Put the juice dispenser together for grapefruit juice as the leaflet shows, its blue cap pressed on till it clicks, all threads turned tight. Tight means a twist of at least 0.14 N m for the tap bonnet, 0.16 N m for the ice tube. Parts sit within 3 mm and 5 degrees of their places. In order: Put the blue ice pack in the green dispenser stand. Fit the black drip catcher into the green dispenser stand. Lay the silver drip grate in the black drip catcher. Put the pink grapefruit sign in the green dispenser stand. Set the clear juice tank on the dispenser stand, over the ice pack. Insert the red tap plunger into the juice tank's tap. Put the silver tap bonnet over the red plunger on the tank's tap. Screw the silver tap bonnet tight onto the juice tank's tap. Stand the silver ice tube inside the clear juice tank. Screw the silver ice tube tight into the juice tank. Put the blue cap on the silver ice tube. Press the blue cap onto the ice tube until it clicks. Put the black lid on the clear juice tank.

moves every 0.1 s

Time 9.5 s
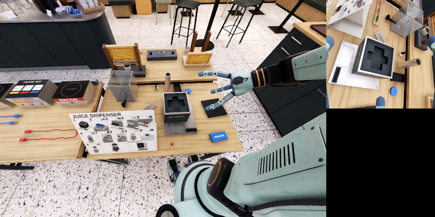C559 R548588326425563519515489598142t500418647i571541647m429541647e549501258

Rt500501500i499500500m501500500
R501502501500500499500t500512500i490494500m510494500
R503504503501500498500
R506510507503500494500t500510499i491495499m509495499
R509519511506501488500t500507499i491495499m509495499
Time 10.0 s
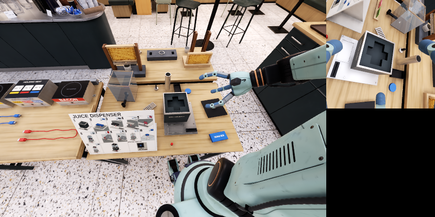C559 R550590328428566520515487598123t500430647i560535647m440535647e550501259

R512530515510501479500t500506500i490495500m510495500
R514540517514501471500t500505500i490494500m510494500
R517544515515500467500t500506500i489494500m511494500
R521543511513499467500t500507500i490494500m510494500
R526540505509496471500t500508500i496497500m504497500
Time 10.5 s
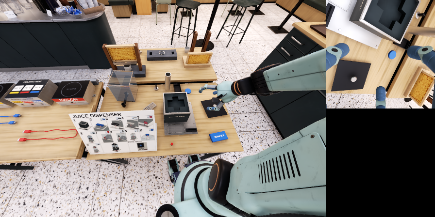C559 R561614336470587538497459591091t500441647i544526647m456526647e548500256

R530539499505493474500t500508500i496497500m504497500
R533538494500491478500t500509500
R534540489496488480500t500500501i494497500m506497500
R531541483492485485500t500513499i479488496m521488496
R527540476490482491500t500506499i493496499m507496499
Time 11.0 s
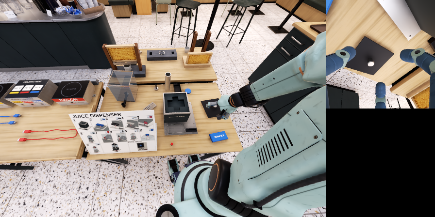C559 R578635330493595530464469588063t500454647i531518645m469518645e554503269

R524538470488481499500t500519497i485491496m516491496
R522537464485481508500t500497501i512507502m488507502
R520536462484483516500t500494501i512507502m488507502
R519536461484484521500
R515531466487488519500
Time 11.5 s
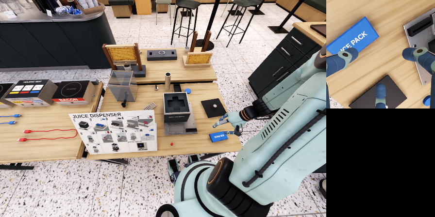C559 R588654310464593499442478578076t500453647i540523647m460523647e577516288

R511524475492493513500
R506518483495496508500
R503511490497498504500
R502506495
hold
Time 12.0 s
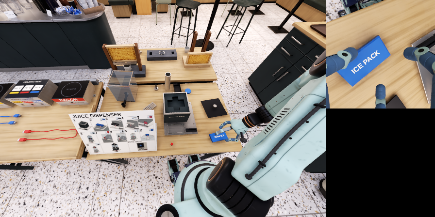C559 R591661303454588491440476576078t500453647i541523647m459523647e590525294

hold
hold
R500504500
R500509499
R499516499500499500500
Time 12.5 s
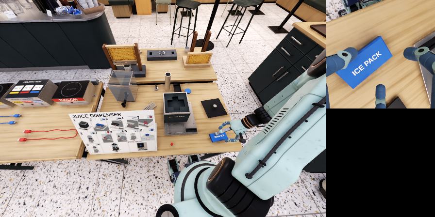C559 R591664303454588491440477576078t500453647i541523647m459523647e591527295

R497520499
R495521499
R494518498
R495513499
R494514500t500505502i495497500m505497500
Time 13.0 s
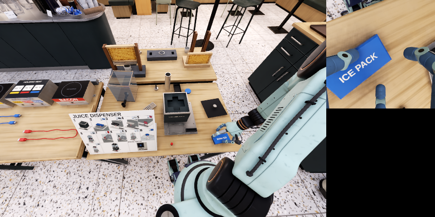C559 R589671302456589488438480576076t500456644i541523647m459523647e593532300

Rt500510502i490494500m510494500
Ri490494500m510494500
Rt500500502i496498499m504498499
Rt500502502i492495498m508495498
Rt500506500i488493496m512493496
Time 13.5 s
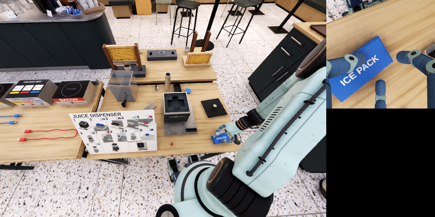C559 R589671302457589488438481576050t500468643i529516646m471516646e593532300

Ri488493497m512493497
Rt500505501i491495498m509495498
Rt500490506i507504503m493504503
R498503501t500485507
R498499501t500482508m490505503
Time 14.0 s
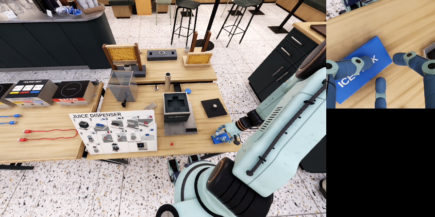C559 R588672302455589489439478576038t500478642i526515646m474515646e594533300

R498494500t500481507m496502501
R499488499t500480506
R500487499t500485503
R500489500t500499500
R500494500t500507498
